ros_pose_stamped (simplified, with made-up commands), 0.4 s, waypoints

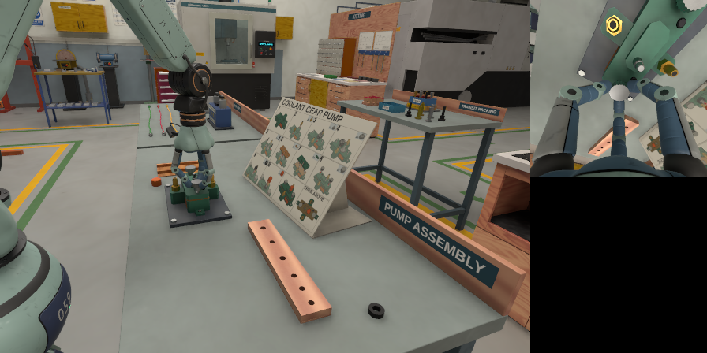R 346 202 92, 0 0 -100, 100 6 0, 24, tips 0 -20 146, 18 12 146, -16 10 146. Base. Camera 263 -536 409, 32 87 -38, 94 -33 2
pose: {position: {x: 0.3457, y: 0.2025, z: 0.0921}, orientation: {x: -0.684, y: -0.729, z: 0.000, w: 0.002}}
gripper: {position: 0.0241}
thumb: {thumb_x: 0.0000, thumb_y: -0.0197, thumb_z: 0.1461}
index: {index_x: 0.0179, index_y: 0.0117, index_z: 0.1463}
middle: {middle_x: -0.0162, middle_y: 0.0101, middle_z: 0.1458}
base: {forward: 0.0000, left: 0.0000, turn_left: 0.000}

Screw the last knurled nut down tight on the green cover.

pose: {position: {x: 0.3452, y: 0.2026, z: 0.0890}, orientation: {x: -0.684, y: -0.729, z: 0.000, w: 0.002}}
gripper: {position: 0.0090}
thumb: {thumb_x: 0.0000, thumb_y: -0.0077, thumb_z: 0.1409}
index: {index_x: 0.0016, index_y: 0.0010, index_z: 0.1380}
middle: {middle_x: -0.0012, middle_y: 0.0032, middle_z: 0.1382}
base: {forward: 0.0001, left: 0.0001, turn_left: 0.000}
